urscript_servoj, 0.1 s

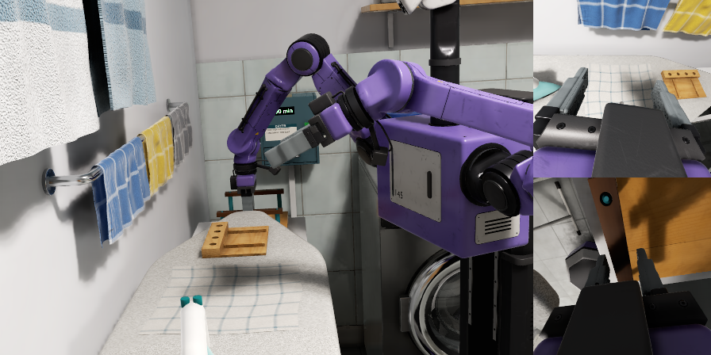R joints 152 12 -45 113 30 -46 -25, 348 -526 98, 0 0 -100, -38 -93 0, 42. L joints 162 73 51 124 -60 -53 32, 501 190 420, 72 -51 -47, -57 -82 0, 94. Torso joints 638. Base. Camera 852 1120 612, -32 -92 -23, -94 34 -7
servoj([2.6477, 0.2180, -0.7814, 1.9781, 0.5258, -0.8035, -0.4339]) # right
rq_move(141) # right
servoj([2.8277, 1.2760, 0.8965, 2.1568, -1.0437, -0.9329, 0.5607]) # left
rq_move(0) # left
set_torso([0.638])
set_base([0.000, 0.000, 0.0000])

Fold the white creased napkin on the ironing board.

servoj([2.6486, 0.2188, -0.7830, 1.9769, 0.5252, -0.8072, -0.4340]) # right
servoj([2.8272, 1.2757, 0.8962, 2.1569, -1.0446, -0.9318, 0.5607]) # left
set_base([0.000, 0.000, 0.0001])
